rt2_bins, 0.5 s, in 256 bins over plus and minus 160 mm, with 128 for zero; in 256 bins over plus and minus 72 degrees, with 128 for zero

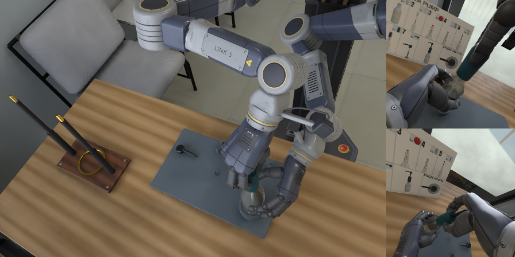R 531 -12 224, 0 1 -100, 95 -31 0, 28, tips 15 25 124, 24 68 125, 7 69 125, -10 42 58, -22 41 52. L 532 -11 104, 46 -73 -50, -85 -53 0, 52, tips 15 -12 124, 21 -78 126, 4 -79 125, -12 -77 121, -28 -76 109. Base. Camera 773 108 842, -40 -39 -83, -46 87 -19

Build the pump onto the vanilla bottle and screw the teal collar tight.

0 129 128 128 127 127 32 220 127 123 129 128 129 128 128 130 129 127 128 127 128 128 127 128 129 128 128 128 128 158 128 128 128 128 128 128 128 128 128 128 128 128 128 128 128 128 128 128
